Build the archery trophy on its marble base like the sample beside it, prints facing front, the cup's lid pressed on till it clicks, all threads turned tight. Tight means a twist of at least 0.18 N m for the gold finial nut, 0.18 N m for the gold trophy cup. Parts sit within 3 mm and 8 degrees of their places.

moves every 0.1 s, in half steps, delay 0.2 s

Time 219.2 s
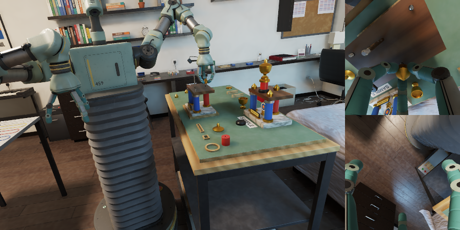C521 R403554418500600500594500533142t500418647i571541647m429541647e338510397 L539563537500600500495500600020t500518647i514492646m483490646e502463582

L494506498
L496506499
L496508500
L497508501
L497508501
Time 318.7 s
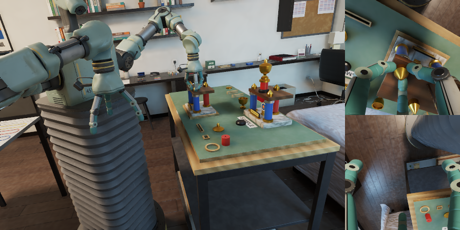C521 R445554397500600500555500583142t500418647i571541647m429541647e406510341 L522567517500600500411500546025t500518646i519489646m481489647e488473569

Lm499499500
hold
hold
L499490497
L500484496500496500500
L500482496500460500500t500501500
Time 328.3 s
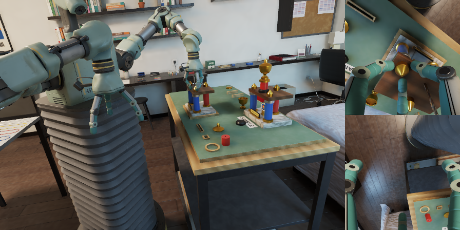C521 R445554397500600500555500583142t500418647i571541647m429541647e406510342 L522565517500600500402500518034t500525647i521487646m478488647e487472568

L496498499500360500500
L498498499500360500500
L498496499499358497500
L498496499499358497500
L498496499501358498500
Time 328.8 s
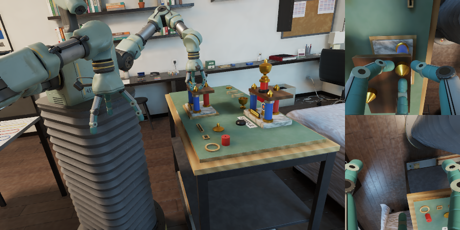C521 R445554397500600500555500583142t500418647i571541647m429541647e406510342 L522565517499600500432500426034t500525647i521487646m478488647e488471567

L498496499500360500500
L498496499500358500500
L497498501498358499500
L497498501500358500500
L497498501500360500500
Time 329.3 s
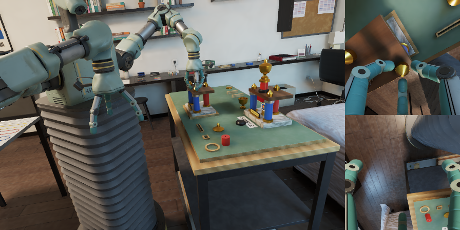C521 R445554397500600500555500583142t500418647i571541647m429541647e406510342 L522565517500600500527500404034t500525647i521487646m478488647e487469566

L497496501500360500500
L497496501501360498500
L497496501501358498500
L496496499501358498500
L496498500500358500500
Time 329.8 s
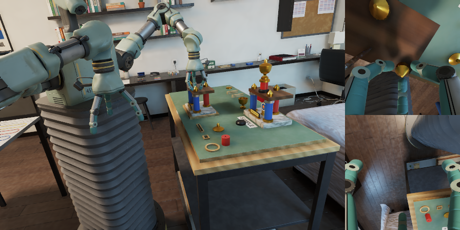C521 R445554397500600500555500583142t500418647i571541647m429541647e406510342 L523565517500600500596500473034t500525647i521487646m478488647e487467564

L496498500500360500500
L496498500500360500500e501480475
L497496501498360499500
L497496501501358498500
L496496500500358500500e502494488
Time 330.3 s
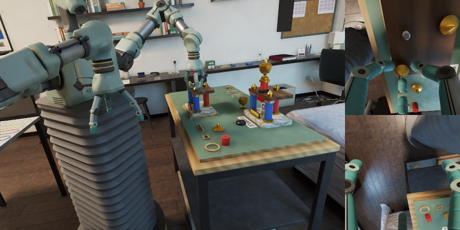C521 R445554397500600500555500583142t500418647i571541647m429541647e406510342 L522565517500600500574500567034t500525647i521487646m478488647e486463560

L496496499500358500500
L496498500498360499500e503498491
L497498501501366498500
L496506500500404500500
L496510499500448500500
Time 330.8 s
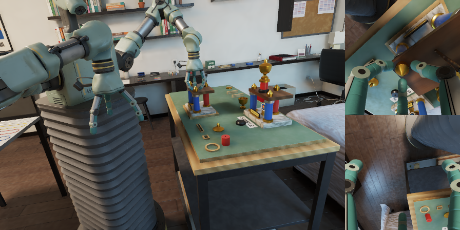C521 R445554397500600500555500583142t500418647i571541647m429541647e406510342 L522565517500600500481500598034t500525647i521487646m478488647e486461558

L496510499
hold
L497500501
hold
hold
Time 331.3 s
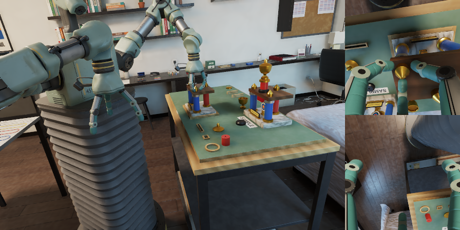C521 R445554397500600500555500583142t500418647i571541647m429541647e406510342 L522567517500600500451500587034t500525647i521487646m478488647e487461556

Lt500494500i497502500m505502500
hold
Li497502500m505502500
Lt500494500i496502500m505503500
Lt500494500i496502500m504503500
Lt500499500m500501500
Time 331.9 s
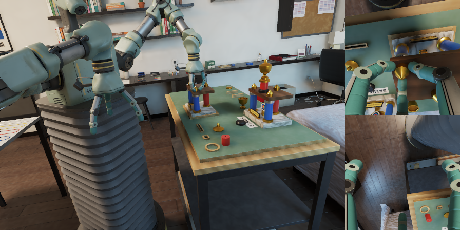C521 R445554397500600500555500583142t500418647i571541647m429541647e406510342 L522567517500600500451500587025t500520647i519489646m483490647e487461556

Lt500495498i496503498m506504497
Lt500489494i488508493m514508492
Lt500484491i482511489m520512488
hold
hold
Lt500486493
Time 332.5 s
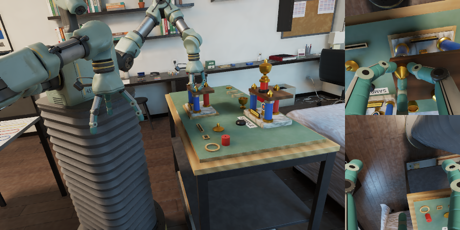C521 R446554397500600500555500583142t500418647i571541647m429541647e406510342 L522567517500600500451500587020t500517646i516490646m485491646e487461556

L496496499500524500500
L496496499500566500500
L496496499500608500500
L497496501500632500500
L497496501500640500500
L498496499500640500500t500485493i484512490m520510489
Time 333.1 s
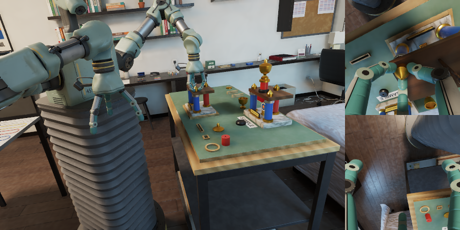C521 R446554397500600500555500583142t500418647i571541647m429541647e406510342 L522568517500600500488500599020t500517646i516490646m484492646e487462558

L498494499501640498500
L498494499501640498500t500484492i482513489m521511488
L497496501501642498500t500483491i481513488m522511487
L496496499502642501500
L496496500502642501500
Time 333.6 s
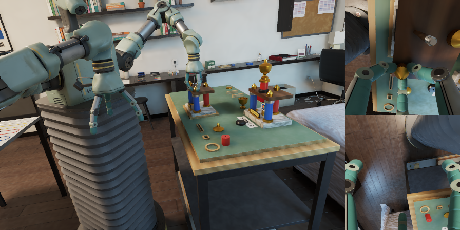C521 R445554397500600500555500583142t500418647i571541647m429541647e406510342 L523568517500600500584500555020t500517646i516490646m484491646e488467563

L496494500502642501500
L497494501500640500500
L497494501500640500500
L497494501500640500500
L497494501500642500500
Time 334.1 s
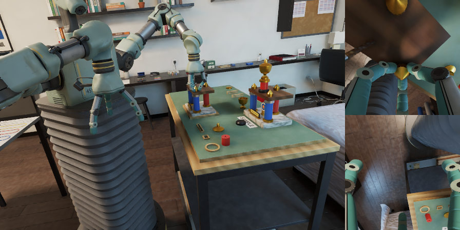C521 R445554397500600500555500583142t500418647i571541647m429541647e406510342 L522568517500600500591500458020t500517646i516490646m484491646e488470565

L497496501500642500500i482514489
L497494501500642500500
L497494501501642498500
L497494501501642498500
L497494501500640500500
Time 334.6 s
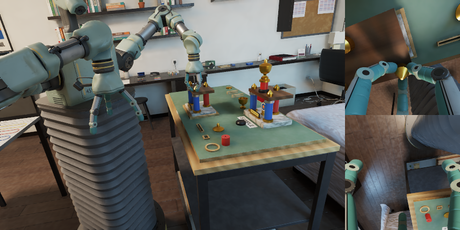C521 R445554397500600500555500583142t500418647i571541647m429541647e406510342 L522568517500600500512500401020t500517646i516490646m485491646e488471567

L497494501500640500500
L497494501500640500500
L497494501500642500500
L498494499500642500500
L498494499500642500500
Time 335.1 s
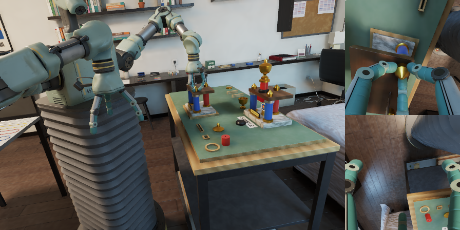C521 R445554397500600500555500583142t500418647i571541647m429541647e406510342 L522568517500600500422500438020t500517646i516490646m485491646e488473568

L498494499500642500500
L498494499500642500500
L498494499500616500500
L496494499500574500500
hold
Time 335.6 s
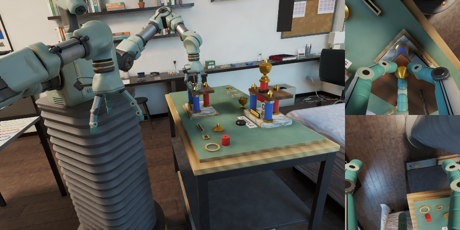C521 R446553397500600500555500583142t500418647i571541647m429541647e406510342 L522568517500600500403500524020t500517646i516490646m485491646e488473568

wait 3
Lt500491496i490507494m511505494
Lt500501500i499500500m501500500
Lt500502500i501499500m499499500
Lt500502500i502499500m498499500
Lt500503500i503499500m498498500
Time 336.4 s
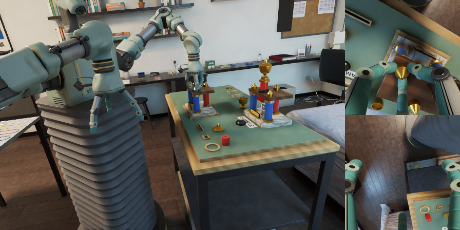C521 R446554397500600500555500583142t500418647i571541647m429541647e405510341 L522568517500600500411500545022t500519647i517490646m484491647e488473569

Lt500505500i505498500m496497500
L497498501i503499500m496497499
Li502499500m497498500
hold
hold
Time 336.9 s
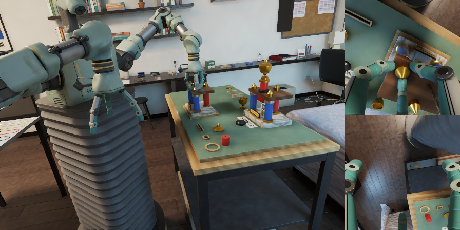C521 R445554397500600500555500583142t500418647i571541647m429541647e406510341 L522567517500600500411500545033t500524647i521488646m479488647e488473569

L496494500
L496486500
L496484500501476498500
L498486499501432498500
L496492499501392498500
L496496499500368500500
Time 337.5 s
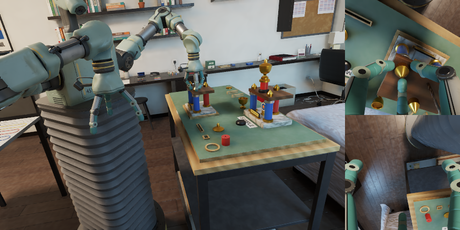C521 R445554397500600500555500583142t500418647i571541647m429541647e406510342 L522566517500600500408500540034t500525647i521488646m478487647e487472569

L496498499498362499500
L498498499498360499500
L498496499498360499500
L498496499500360500500
L498496499500360500500
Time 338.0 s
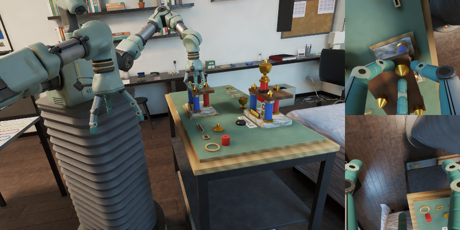C521 R445554397500600500555500583142t500418647i571541647m429541647e406510342 L522566517500600500414500450034t500525647i521488646m478487647e487472568

L498498499500360500500
L498496499501360498500
L498496499501360498500
L497496501500360500500
L497498501498358499500
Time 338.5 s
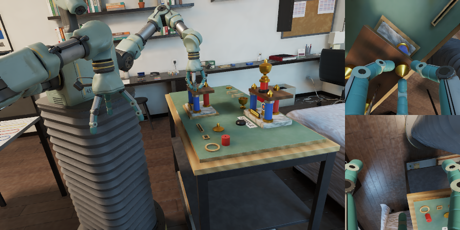C521 R445554397500600500555500583142t500418647i571541647m429541647e406510342 L522566517500600500487500401034t500525647i521488646m478487647e487470567

L497498501498358499500
L497496501501360498500e502484482
L497496501500360500500
L498496499500360500500
L496498499500360500500
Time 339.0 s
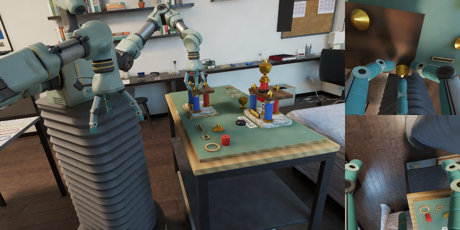C521 R445553397500600500555500583142t500418647i571541647m429541647e406510342 L522566517500600500583500444034t500525647i521488646m478487647e487468565

L496498500500360500500
L497496501500360500500
L496496500500358500500
L497496501501360498500
L496498500500360500500e501476468
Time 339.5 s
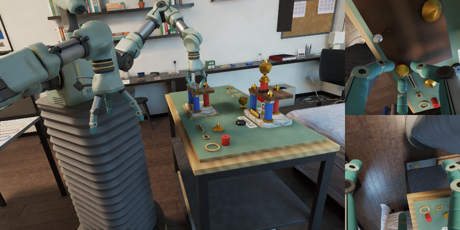C521 R445554397500600500555500583142t500418647i571541647m429541647e406510342 L522566517500600500591500541034t500525647i521488646m478487647e487465562

L496498500500360500500e502490484
L496496500500360500500e502494488
L496502500500384500500
L497508501501426498500
L497512501
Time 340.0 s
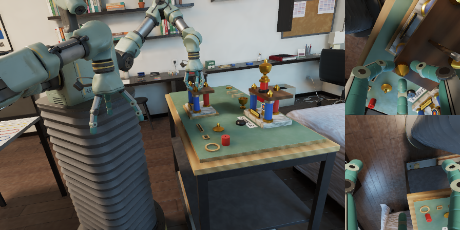C521 R445554397500600500555500583142t500418647i571541647m429541647e406510342 L522566517500600500514500599034t500525647i521488646m478487647e486462559

L498508499
hold
hold
hold
Lt500495500i497502500m504503500
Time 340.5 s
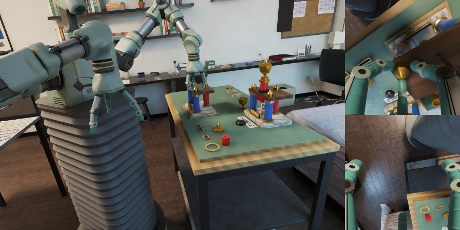C521 R445554397500600500555500583142t500418647i571541647m429541647e406510342 L522568517500600501491499600034t500525647i521488646m478487647e487462557

Li496502500m505503500
L496496499t500495500
Lt500495500i496502500m505503500
Lt500495500i496502500m505503500
Lt500499500i496502500m501501500
Lt500495498i495503498m506504497
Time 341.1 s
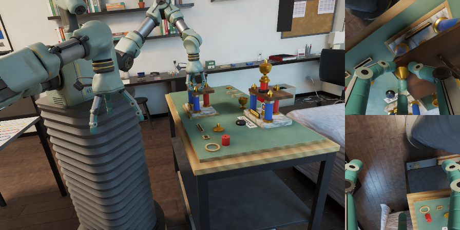C521 R445554397500600500555500583142t500418647i571541647m429541647e406510342 L522568517500600501492499600024t500519647i518490647m483490647e487462557

Lt500489494i487507493m514508492
Lt500483491i480512487m522512486
Lt500482491i480512487m523513486
hold
Lm522512487
L496496499500508500500
L498496499500544500500
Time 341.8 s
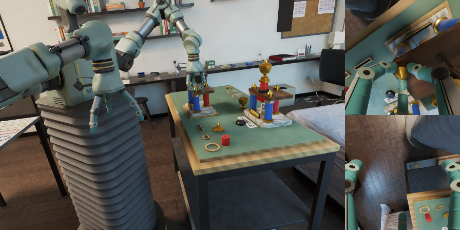C521 R445554397500600500555500583142t500418647i571541647m429541647e406510342 L522568517500600501492499600020t500517646i516491646m484491646e487462557

L498496499500588500500
L498494499500624500500
L498494499500638500500
L498496499500640500500
L498496499500640500500
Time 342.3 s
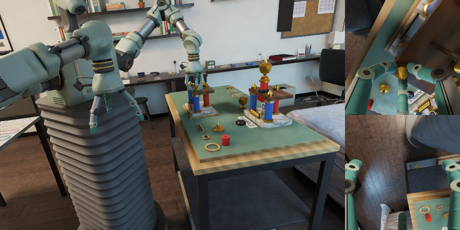C521 R445554397500600500555500583142t500418647i571541647m429541647e406510342 L522568517500600500549500587020t500517646i516491646m484491646e487464560

L496494499500642500500
L496494499500642500500
L496494499500642500500
L496494499500640500500
L496494499500642500500
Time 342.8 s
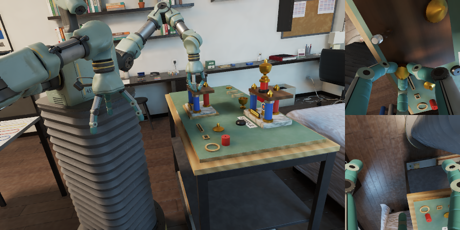C521 R446554397500600500555500583142t500418647i571541647m429541647e406510342 L522568517500600500600500505020t500517646i516491646m484491647e488468564

L496494499500642500500
L496494499501642498500
L496494499501640498500
L496494499501640498500
L496494499502642501500
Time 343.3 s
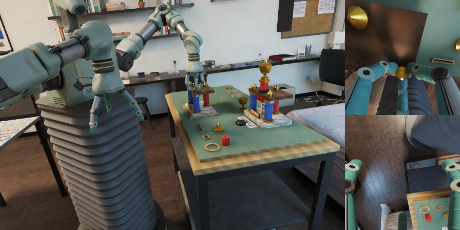C521 R446554397500600500555500583142t500418647i571541647m429541647e406510341 L522568517500600500557500418020t500517646i516491646m484491647e488470566

L496494499502642501500t500484492m523510487
L496494500502642501500
L496494500500642500500
L496494500500642500500
L496494500500642500500
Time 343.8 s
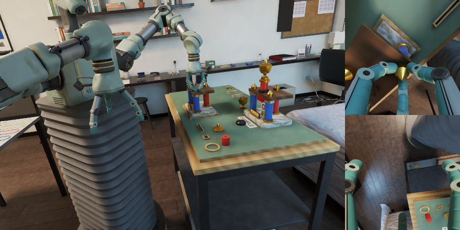C521 R446554397500600500555500583142t500418647i571541647m429541647e406510341 L522568517500600501460500408020t500517646i514489646m483492647e489472567

L496494500500636500500i484517488m525507487
L496496499500496500500
Li486520488m526504487
L498496499
hold
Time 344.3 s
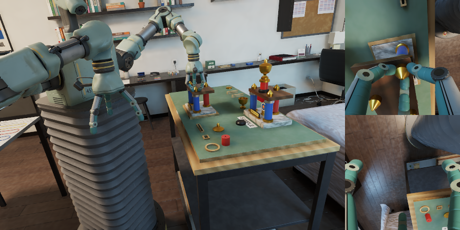C521 R445553397500600500555500583142t500418647i571541647m429541647e406510342 L522568517500600500419500442020t500517646i514488646m484493646e488472567

L499496497
Lt500483491i479517486m522508487
L499496497500508500500t500477487i472521479m529513480
L499496497500518500500t500476486i471521477m530513479
L499496497500528500500
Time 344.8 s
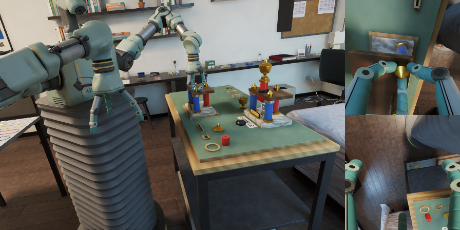C521 R445553397500600500555500583142t500418647i571541647m429541647e406510342 L522568517500600500428500431019t500517646i517490646m486491646e489472567

L499496497501532498500i472522477
L499496497501536498500
L499496497500536500500
L499496497500536500500
L499496497500536500500i475525478m532510478
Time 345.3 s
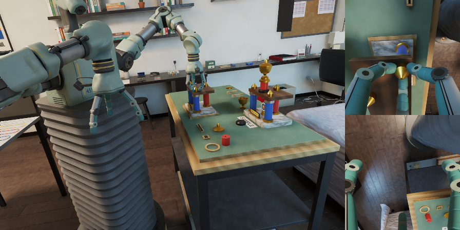C521 R445554397500600500555500583142t500418647i571541647m429541647e406510341 L522568517500600501414500448019t500517646i515488646m485493646e489472567

L496496499498530499500
L496496499498524499500i477527478m534508478
L496496499498518499500
L496496499500500500500i477528478m534507478
hold
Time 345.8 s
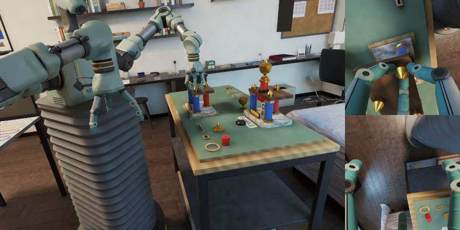C521 R446553397500600500555500583142t500418647i571541647m429541647e406510341 L522568517500600500406500465019t500517646i514488646m484494646e489473568

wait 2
Li477528478m534507478
Lt499477487i476526478m532508479
L496498499t500489494i487511492m517503492
Lt500501500i499500500m500501500
Lt500502500i501499500m499499500
Lt500503500i503500500m498499500
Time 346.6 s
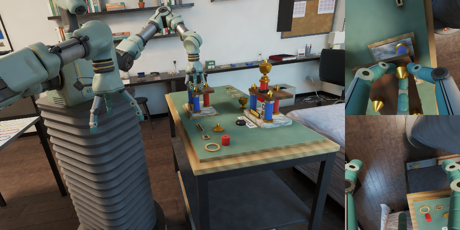C521 R445553397500600500555500583142t500418647i571541647m429541647e406510341 L522568517500600500407500463020t500517646i515487646m484493646e489473568

L497494501t500503500i504500500m498498500
L497488501t500506500i507499500m495495500
L497476501i507499500m494494500
L496466499t500504500i504500500m496495500
L496448499m499498500
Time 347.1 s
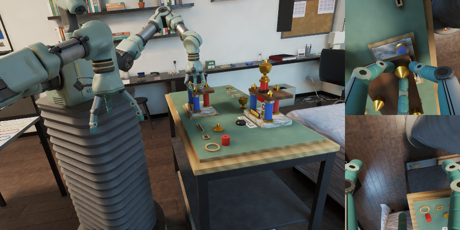C521 R446554397500600500555500583142t500418647i571541647m429541647e406510341 L522567517499600500407500463033t500524646i521486646m479489647e488472568

L496430499t500501500
L496416500
L496410500
L496428500
L498454499
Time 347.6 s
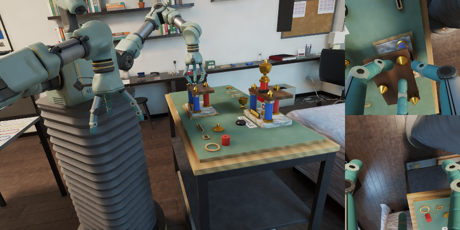C521 R445554397500600500555500583142t500418647i571541647m429541647e406510342 L522553517500600500407500463036t500526646i523486646m477487646e482466568

hold
L498494499
hold
hold
Lt500501501i500500501m499499501
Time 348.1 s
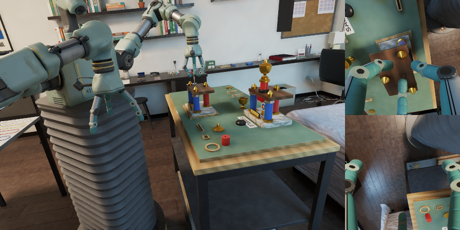C521 R446554397500600500555500583142t500418647i571541647m429541647e406510342 L522548517499600500407500463036t500526646i523486646m477487646e480464568

Lt500510503i508496503m492495503
Lt500528505i524487505m476486505
Lt500546502i539478502m461477502
Lt500544498i541477498m459477498
Li529483495m471483495
Lt500516496
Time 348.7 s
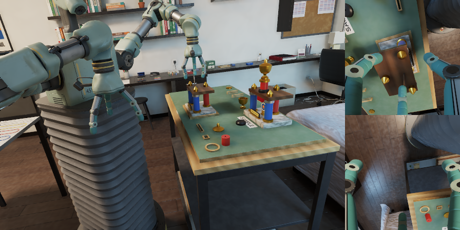C521 R445554397500600500555500583142t500418647i571541647m429541647e406510342 L522548517500600500407500463116t500568651i556468651m443467651e480464568

hold
hold
Lt500500499
L497494501t500493500i496502500m504503500
L497482501t500487500i490506500m510506500
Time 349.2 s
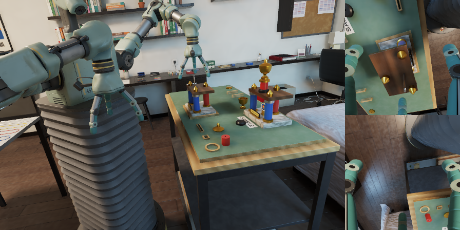C521 R445554397500600500555500583142t500418647i571541647m429541647e406510342 L522548517500600500407500463142t500583647i571459647m429459647e480464568

L497468501t500487500i490506500
L496456499499500497500t500490500i491505500m508505499
L494454498t500494500i491505500m508505499
L494468498t500495500i490506500m509505500
L496482500t500495500i491506500m510505500
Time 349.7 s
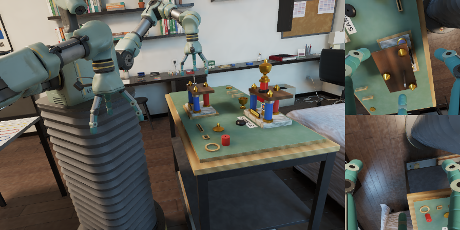C521 R445554397500600500555500583142t500418647i571541647m429541647e406510342 L522542517500600500407500463119t500567647i558466647m442467647e477462568

Lt500494500i491505500m510505500
Lt500493500i490505500m510505500
Lt500492500i490505500m510506500
Lt500492500i496502500m504502500
Lt500492500i496503500m504503500
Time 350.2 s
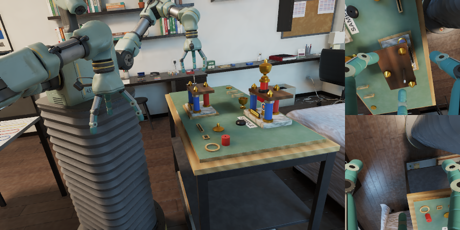C521 R446554397500600500555500583142t500418647i571541647m429541647e406510342 L522540517500600500407500463091t500558647i544474647m456474647e476461568

Lt500492500m503502500
Lt500503500m502501500
Lt500494499i487507498m513508498
Lt500496500i499500500m501500500 B503496498
Lt500488499i489506498m512507498 B510487495
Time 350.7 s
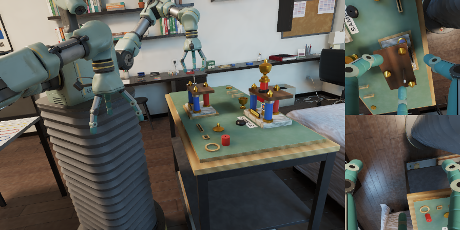C521 R445554397500600500555500583142t500418647i571541647m429541647e406510342 L522540517500600500407500463078t500552647i539478647m461478647e476461568

Lt500498500i506497500m495497500 B518475491
B526465487
Li507496501m493496501 B532456483
B537449480
B539445479
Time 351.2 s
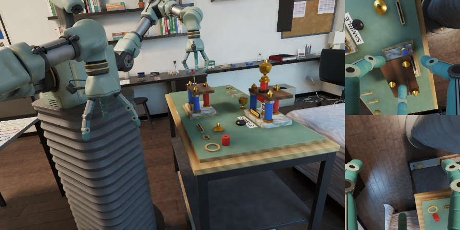C521 R443553379500600500558500581142t500418647i571541647m429541647e400510325 L524540497501600500406500467073t500545646i539478646m462478646e481460548

B539444479
B538446480
B535451481
B531458483
B524467487
